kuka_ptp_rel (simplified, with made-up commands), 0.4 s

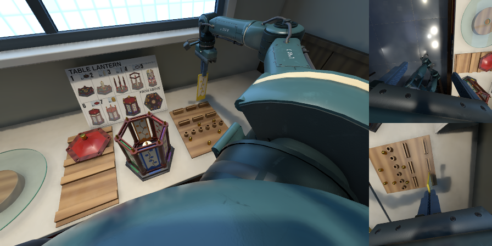R joints 97 72 -103 57 -85 86 -82, 445 -621 1008, 0 -1 -100, 91 -41 0, 3. L joints 145 77 -111 123 -61 111 -87, 299 332 1200, -1 0 -100, 70 -71 0, 110. Torso joints 448. Base. Head -49 48. Camera 81 -60 1375, 44 -51 -74, -76 -66 0

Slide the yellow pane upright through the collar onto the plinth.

R: PTP_REL {A1 7.24, A2 -4.80, A3 -2.58, A4 8.86, A5 1.21, A6 4.34, A7 3.24}
R: GRIP(0.0)
L: PTP_REL {A1 0.28, A2 -0.34, A3 0.23, A4 -0.40, A5 0.43, A6 0.34, A7 0.07}
SET_torso({t1 -3.4})
